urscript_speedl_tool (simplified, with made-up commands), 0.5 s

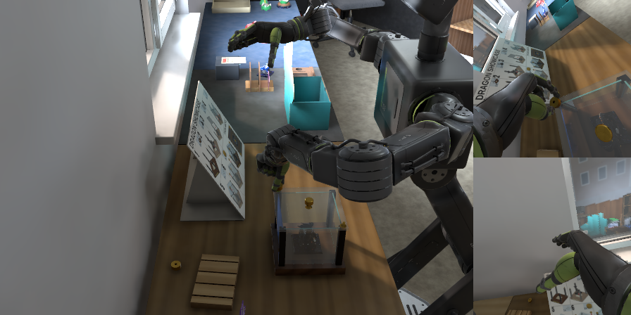R 28 477 1236, -50 47 -72, -86 -35 37, 96, tips 15 -12 123, 21 106 124, 4 106 125, -13 107 122, -28 104 102. L 93 777 1067, 0 100 0, 15 0 -99, 1, tips 2 -36 123, 28 -60 125, 7 -45 69, -9 -41 62, -21 -41 56. Camera 1754, -1 54 84, 100 2 0

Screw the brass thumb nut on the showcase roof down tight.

right: speedl(in_tool([0.000, 0.000, 0.000, 0.00, 0.00, 0.00]), a=5)
right: rq_move(0)
right: set_thumb([0.000, 0.000, 0.000])
right: set_index([0.000, 0.000, 0.000])
right: set_middle([0.000, 0.000, 0.000])
right: set_ring([0.000, 0.000, 0.000])
right: set_little([0.000, 0.000, 0.000])
left: speedl(in_tool([0.000, 0.000, 0.000, 0.00, 0.00, 0.00]), a=5)
left: rq_move(218)
left: set_thumb([0.001, 0.046, 0.006])
left: set_index([-0.003, -0.041, 0.008])
left: set_middle([0.000, 0.000, 0.000])
left: set_ring([0.000, 0.000, 0.000])
left: set_little([0.000, 0.000, 0.000])
